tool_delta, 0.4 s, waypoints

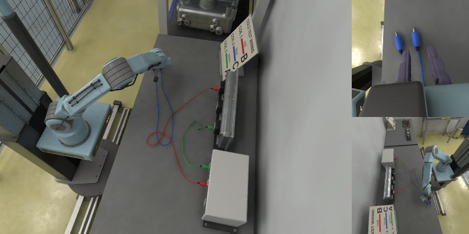R -103 1004 943, -7 83 55, 99 0 13, 28. Base. Camera 1061, 0 86 51, 100 0 0

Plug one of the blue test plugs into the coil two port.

R501503548500500499500 B500500500
